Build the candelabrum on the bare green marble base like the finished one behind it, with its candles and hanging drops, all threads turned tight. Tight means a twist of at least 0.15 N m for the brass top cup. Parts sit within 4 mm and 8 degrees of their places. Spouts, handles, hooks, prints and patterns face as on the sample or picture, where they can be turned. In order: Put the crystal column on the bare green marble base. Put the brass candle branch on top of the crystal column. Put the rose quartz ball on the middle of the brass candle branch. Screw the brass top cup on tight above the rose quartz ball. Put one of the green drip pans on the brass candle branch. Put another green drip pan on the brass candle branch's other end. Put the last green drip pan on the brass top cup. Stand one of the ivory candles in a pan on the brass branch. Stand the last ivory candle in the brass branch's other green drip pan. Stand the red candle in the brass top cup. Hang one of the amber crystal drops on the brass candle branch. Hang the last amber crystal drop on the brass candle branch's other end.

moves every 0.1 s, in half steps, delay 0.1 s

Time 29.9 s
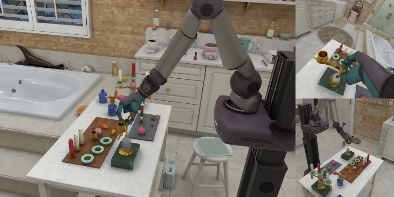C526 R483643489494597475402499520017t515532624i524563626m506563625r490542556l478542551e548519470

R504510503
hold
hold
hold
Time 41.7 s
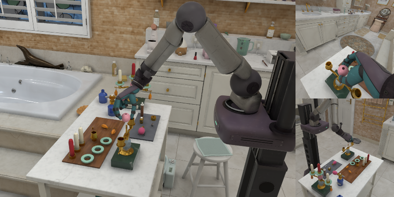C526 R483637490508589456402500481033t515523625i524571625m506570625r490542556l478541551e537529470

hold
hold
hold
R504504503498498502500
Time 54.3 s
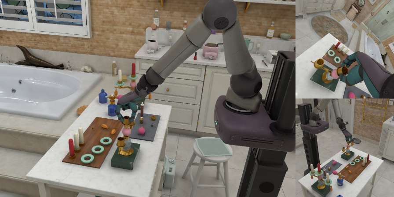C526 R483640489500600500403500526021t514527624i524564625m506564625r489543555l478542550e555522448

R500498502502598502500
R502498502502616500500
R504500501500630500500
R504502501498634500500i498496499m500497499
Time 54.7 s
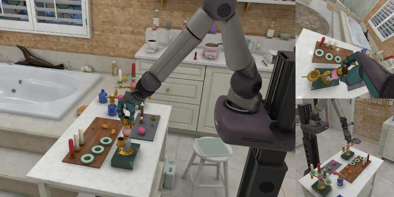C526 R483640489499600501430499572022t514526624i524563625m506563625r489543555l478542550e555517459

R504502499498634500500
R504500499500634498500
R504500499500634498500
R504500501500634498500e426566508
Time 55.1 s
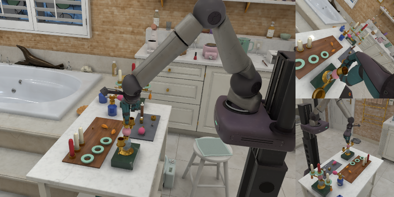C526 R483640489499600500500500600022t514527624i523564625m506564625r489543555l478542550e547524456

R504500501498634500500
R504500501498634500500
R502500500498634500500
R502500500500626500500
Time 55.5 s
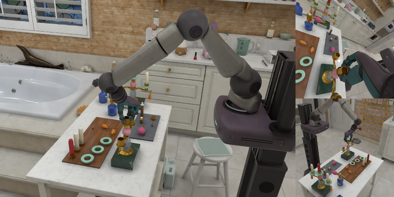C526 R483640489500600500576500565022t514527624i523564625m506564625r489543555l478542550e533537460

R502500500500608500500
R502500500500580500500
R502500500498546500500
Ri499493498
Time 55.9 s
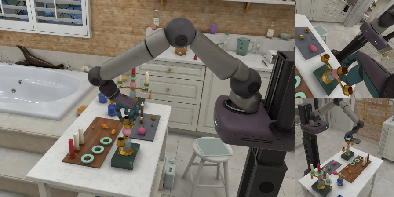C526 R483640489500600501599500515022t515528624i523565625m506564625r489543555l478542550e529541464

hold
hold
R502500500500496500500t501510498i499494499
R502500500500490500500t500504499i500498499m500498499
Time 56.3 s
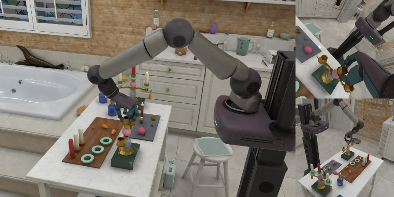C526 R483640489500600500600500507022t515528624i523565625m506564625r489543555l478542550e528542466

R502500500500478500500t500499500i500501500m500501500
R502500500500460500500t500497500i500503500m500503500
R504500503500426500500t499495500i500504500m500505500
R504500503500394500500t500494500i500506500m500507500r500498504l501498503
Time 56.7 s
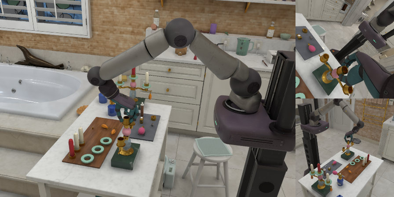C526 R483640489500600500596500528027t515525624i523568625m506567625r489543555l478542550e529541463

R504498503500370500500t500497500m500505500l500499503e553450460
R502496500500360500500i500502500r500498507l501498506
R502496502500358500500r500500504l500499503
R502498502500358500500r500500504
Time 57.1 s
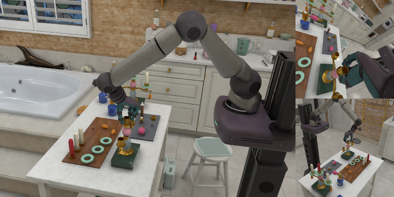C526 R483640489500600500559500581035t515522624i524572625m506572625r490541561l478540555e536534458

R502498500500358500500l500500502
R502498500500358500500r500500502
R502498500502358502500r500500502e564444518
R502498500500360502500l501500502
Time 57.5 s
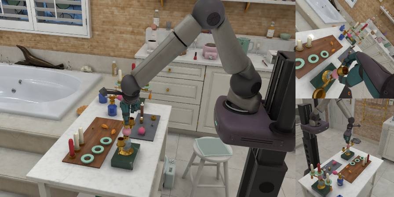C526 R483640489501600500481500598035t515522624i524572625m506572625r490541564l478540557e548524456

R504498499500374500500
R504498499500392500500r500499501
R506502499500406500500l500499501
R506502499498404500500e499534417
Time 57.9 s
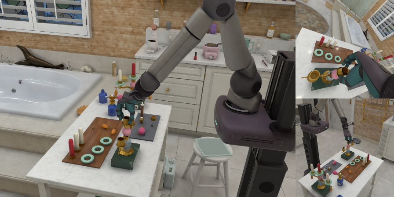C526 R482640489500600501417499556035t515522624i524572625m506572625r490540566l479539559e556518457

R506498499498396500500
R502492500498382502500
R500492502498372502500l501500500e443528527
R501496504498364502500e430528556
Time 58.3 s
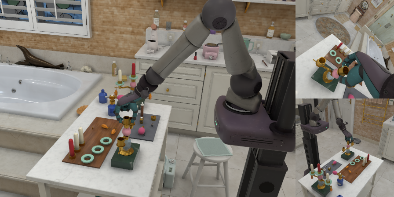C526 R483640488501600501400501504035t515522624i524572625m506572625r490540566l478539560e554522449

R502498502498360500500
R504498501498358500500
R504498503498358500500
R504500503498358500500
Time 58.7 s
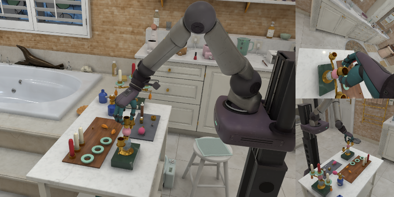C526 R483640488500600502429501430035t515522624i524572625m506572625r490540566l479539560e542528458

R503500505496358499500
R502500502496358499500e441562529
R502498502498360500500
R502498502498360500500
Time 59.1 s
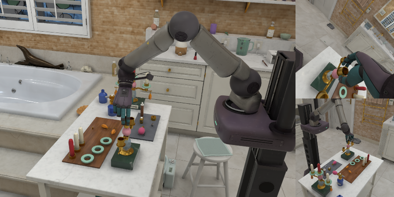C526 R483640488500600501513501401035t515522624i524572625m506572625r490540566l479539560e530539467

R502498502498360498500
R502498502500370498500
R500498502500390498500e485540467
R500498500500422500500
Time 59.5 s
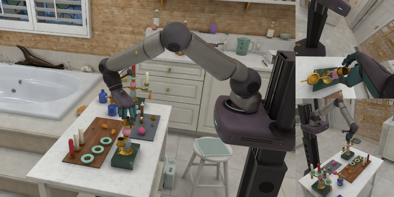C526 R483640489500600501574500432035t515522624i524572625m506572625r490540566l479539560e526545465

R502500502500456500500
hold
hold
hold
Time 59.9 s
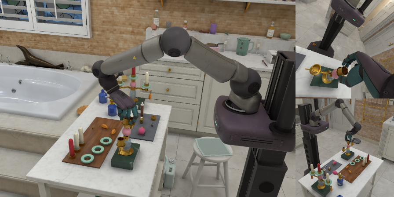C526 R483640489500600500589500454035t515522624i524572625m506572625r490540566l479539560e525548461

hold
R502498500500504500500t500505500i500495500m500496500
hold
R502498502500504500500t500505500i500495500m500496500
Rt500499500i500495500m500496500
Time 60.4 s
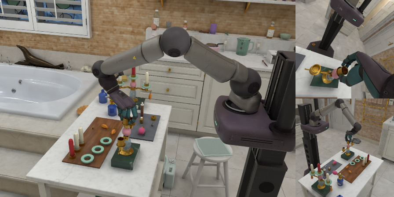C526 R483640489500600501588500453027t515525625i524567625m506568625r490540566l479539560e525548461

Rt500499500i500495500m500496500
Ri500497500m500496500
R504500501500502500500i500500499m500496500
R502500502500506500500m500496500
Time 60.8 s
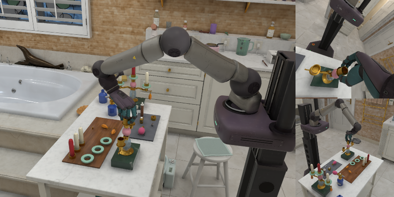C526 R483640489500600501588500452025t515524625i524564626m506564625r490540566l479539560e525548461

R502500502500520500500t500502500i500498500m501500500
R502498502500538500500t501506499i500496500m500499499r500500499l500500499
R502498502500572502500t501511498i499493499m500497498r500500497l500500497
R504498501500604502500t501509498i499495498l501500497
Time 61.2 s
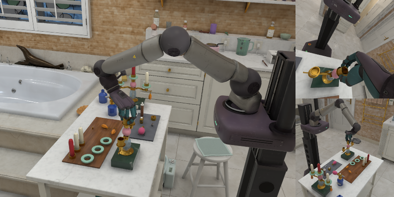C526 R483640488501600501581500441024t514525624i524564626m506564625r490540566l479539559e525548462

R502498500500626502500i499495498m500495498r500500497
R502498500498634502500t502509498i499494499m500495499r500500497l501501497
R502498500498636502500t503510498i499494499
R502498500500636502500t503512498r500500497
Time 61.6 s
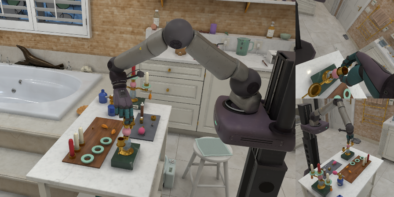C526 R483640488500600501523501403022t514526624i524563625m506563625r490540562l479539555e528542466

R502498500500636500500t503513497i499494498m500495498r500501497l500500498
R502498500500636500500l500500498e555450460
R502498500500636502500r500501497l500500498
R502498500500636502500l500501498
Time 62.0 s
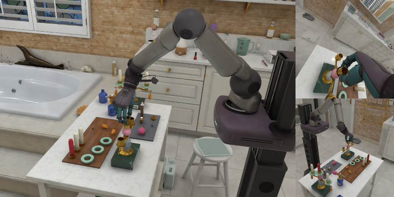C526 R483640489500600500439500421022t514526624i524563625m507563625r490541558l479540553e538531460

R502498500500636502500e572460432
R504498501500636500500r500501499l500501499
R504500499502636500500
R504500499502632500500e568478442
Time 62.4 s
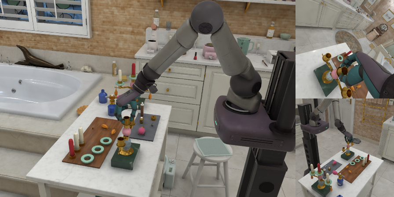C526 R483640489500600500401500488022t514526624i524563625m507563625r490542557l478541551e550525450

R504500499502612500500m499495498r500501499l500501500
R504500499502586500500
R500500498502564500500e513454583
R500498498502556500500
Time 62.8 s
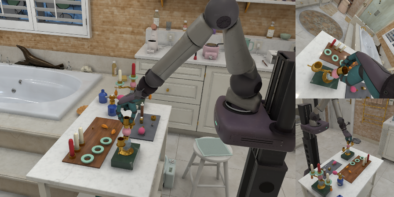C526 R483640489500600500409501541022t514527624i524564626m506564625r490542556l478542551e556522448

R500496500502560500500
R498496500502582500500
R500498500500608500500e470516509
R500498498500626500500
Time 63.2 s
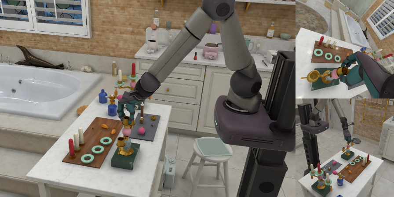C526 R483640489500600500432499573022t514526624i524563625m506563625r490543556l478542551e556517460

R502498498500634500500
R502498498500636500500
R502498498500636500500e430560495
R500498498498636500500
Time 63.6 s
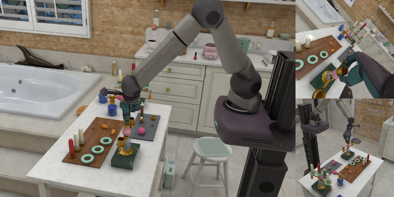C526 R483640489499600501503499600022t514526624i524563625m506563625r490543556l478542551e548523458

R500498498498636500500
R500498500498636500500
R500498500500630500500
R500498500500612500500t503512497i499492498m500496499
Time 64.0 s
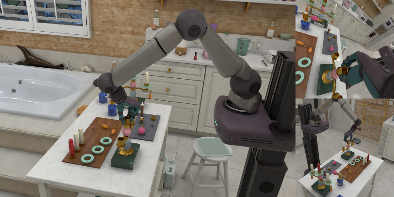C526 R483640489500600501573500568022t514526624i524563625m506563625r490543556l478542551e536533460

R500498500498586500500
R500498502498550500500
R500498502498524500500
hold
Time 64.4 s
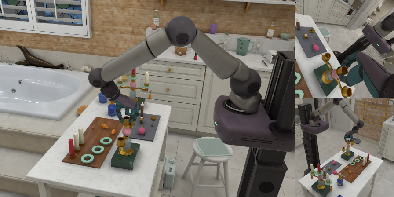C526 R483640489500600500596500527022t515526624i525563626m506563625r490543556l478542551e530540464

Rt503508499i498494498m500497499
Ri498493498
hold
R502500502500496500500t501504499i500497499m500499499
